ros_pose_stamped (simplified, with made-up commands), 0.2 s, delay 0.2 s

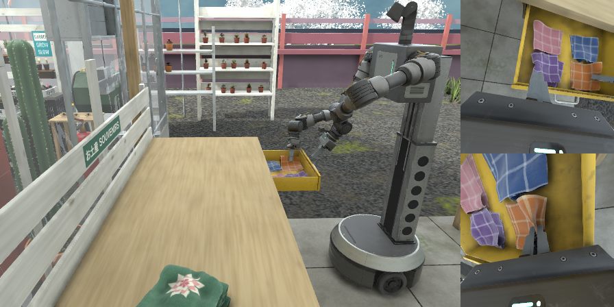R 568 -126 724, 18 42 -89, 0 -91 -42, 3. L 509 153 859, 58 -8 -81, -5 -100 7, 0. Base. Camera 1022 1750 1486, -4 -93 -36, -100 4 0
right_pose: {position: {x: 0.5684, y: -0.1256, z: 0.7245}, orientation: {x: -0.972, y: 0.018, z: -0.087, w: 0.217}}
right_gripper: {position: 0.0030}
left_pose: {position: {x: 0.5095, y: 0.1532, z: 0.8591}, orientation: {x: 0.950, y: -0.012, z: 0.308, w: 0.040}}
left_gripper: {position: 0.0000}
base: {forward: 0.0000, left: 0.0000, turn_left: 0.000}

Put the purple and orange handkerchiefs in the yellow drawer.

right_pose: {position: {x: 0.5678, y: -0.1279, z: 0.7260}, orientation: {x: -0.973, y: 0.022, z: -0.085, w: 0.211}}
right_gripper: {position: 0.0180}
left_pose: {position: {x: 0.5096, y: 0.1531, z: 0.8591}, orientation: {x: 0.950, y: -0.012, z: 0.308, w: 0.040}}
base: {forward: 0.0001, left: 0.0000, turn_left: 0.000}
